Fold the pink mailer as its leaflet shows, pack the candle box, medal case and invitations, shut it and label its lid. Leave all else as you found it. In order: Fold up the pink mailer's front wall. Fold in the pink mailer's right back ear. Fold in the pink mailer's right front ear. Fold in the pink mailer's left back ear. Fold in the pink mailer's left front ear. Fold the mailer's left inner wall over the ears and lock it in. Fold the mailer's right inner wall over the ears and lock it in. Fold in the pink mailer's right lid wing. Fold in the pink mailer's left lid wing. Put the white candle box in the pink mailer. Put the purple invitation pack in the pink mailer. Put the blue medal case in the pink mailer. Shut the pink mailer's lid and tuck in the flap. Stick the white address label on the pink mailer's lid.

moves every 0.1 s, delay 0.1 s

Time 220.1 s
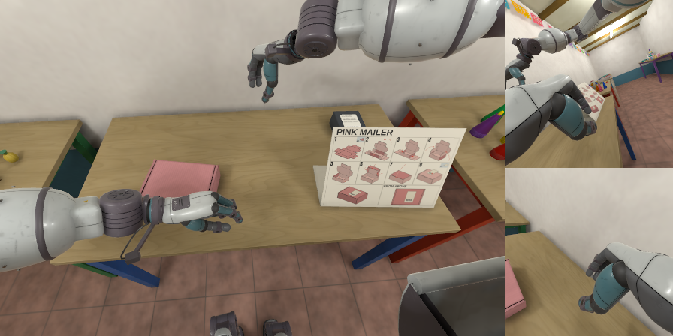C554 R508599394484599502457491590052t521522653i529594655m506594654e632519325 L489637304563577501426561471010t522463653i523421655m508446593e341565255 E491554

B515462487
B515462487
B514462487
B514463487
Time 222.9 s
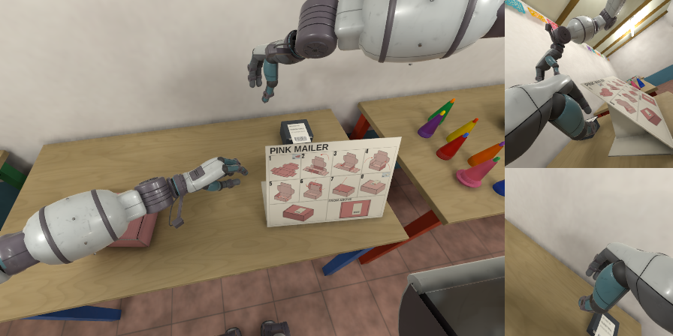C554 R508599394484599502457491590052t521522653i529594655m506594654e632519325 L493646349568563536447577465010t522463653i523421655m508446593e358605252 E491554

L529515547506493496500
L537515540504495497500
L542513535503497497500
L544513531503499498500
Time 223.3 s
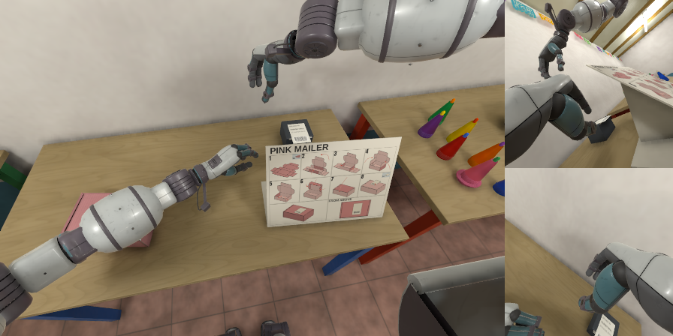C554 R508599394484599502457491590052t521522653i529594655m506594654e632519324 L504652370568556547455583467010t522463653i523421655m508446593e376622258 E491554

L542512529502499498500
L539512528502499499500
L537512526501499499500
L536511525501500499500
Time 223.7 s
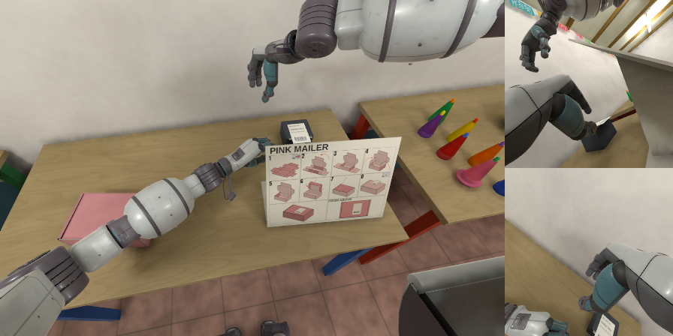C554 R508599394484599502457491590052t521522653i529594655m506594654e632519324 L521658383569552550458585469010t522463653i523421655m508446593e395631269 E491554

L536510525
L535510525501499499500
L527508520
L514504509
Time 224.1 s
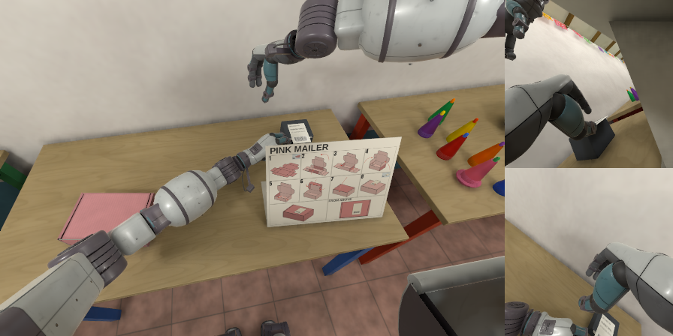C554 R508599394484599502457491590052t521522653i529594655m506594654e632519324 L536662394570550550459586470010t522463653i523421655m508446593e413634279 E491554

hold
L498500499
hold
hold
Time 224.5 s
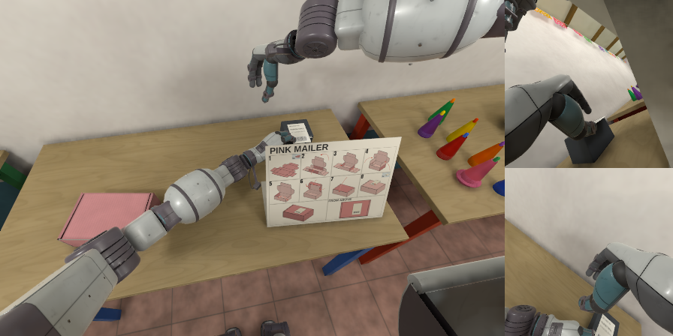C554 R508599394484599502457491590052t521522653i529594655m506594654e632519325 L540663396570550551460587470010t522463653i523421655m508446593e417634281 E491554

hold
L500501501
hold
hold
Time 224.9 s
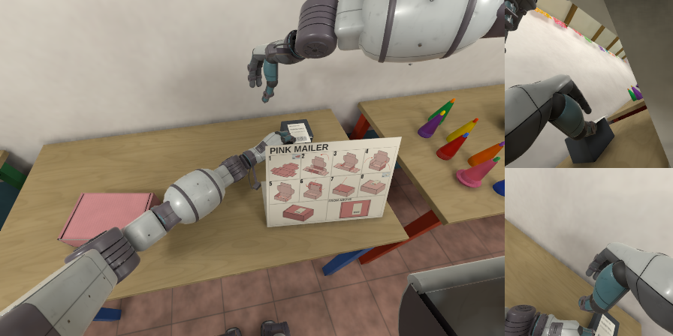C554 R508599394484599502457491590052t521522653i529594655m506594654e632519324 L539663396570550551460587470010t522463653i523421655m508446593e417634281 E491554

hold
hold
L507507506
L515514512500501500500
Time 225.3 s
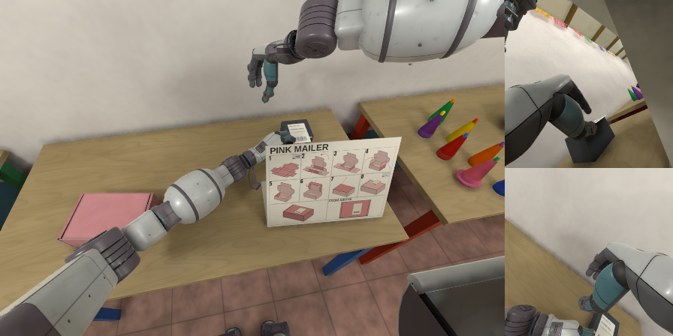C554 R508599394484599502457491590052t521522653i529594655m506594654e632519324 L539663396570550551460587470010t522463653i523421655m508446593e417634281 E491554

L519513515
L518508515
L518503514
L518500513
